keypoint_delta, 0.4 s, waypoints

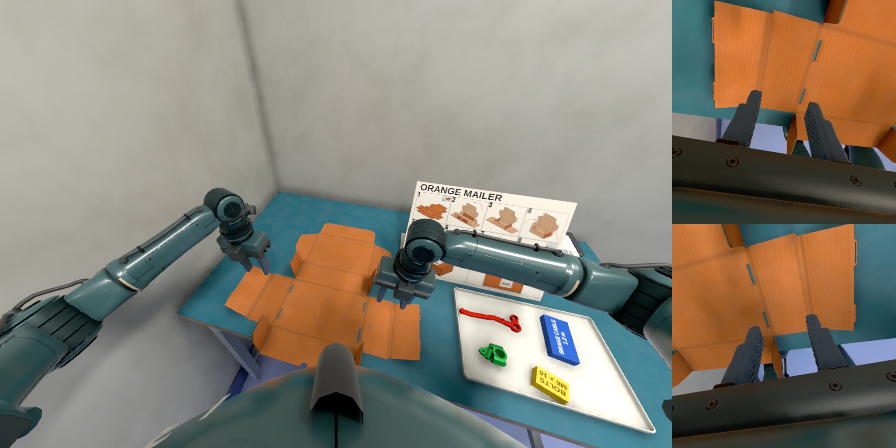R 132 489 275, -11 99 3, 96 11 -26, 45. L -211 490 368, 10 99 -3, 96 -11 -26, 45. Base. Head 0 42. Camera 630, 0 67 74, 100 0 0

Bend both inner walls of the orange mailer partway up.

R547491487505503500506500501 L456492512493502500493499500 B500500500 E501500
